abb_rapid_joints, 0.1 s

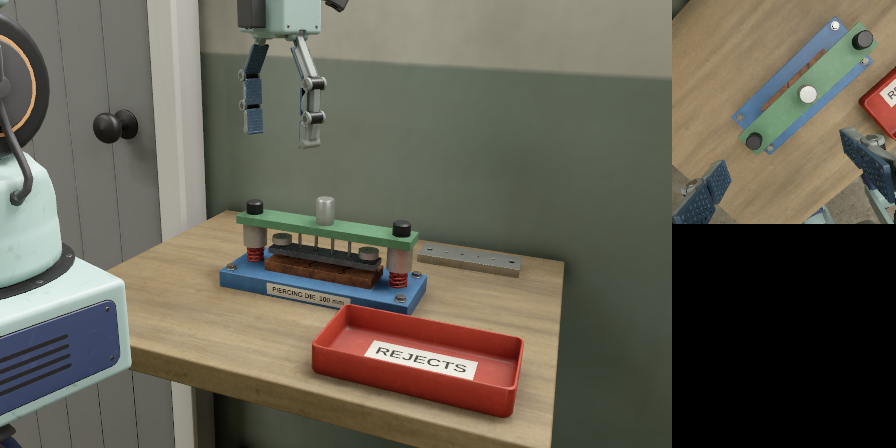R joints -13 9 -6 114 1 57 17, 430 52 219, 0 -1 -100, -18 -98 1, 112. Torso joints 382. Base. Camera -134 -499 355, 74 59 -31, 63 -77 3
MoveAbsJ [-13.5,8.8,-6.2,113.7,0.6,57.4,17.1], vmax, fine, tool0;
g_MoveTo 112.2;
Set_torso [382.5];
Set_base [0.0,0.0,0.0];

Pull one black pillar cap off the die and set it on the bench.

MoveAbsJ [-14.6,9.1,-6.7,114.0,0.7,57.0,26.2], vmax, fine, tool0;
g_MoveTo 79.1;
Set_base [0.1,0.0,0.0];
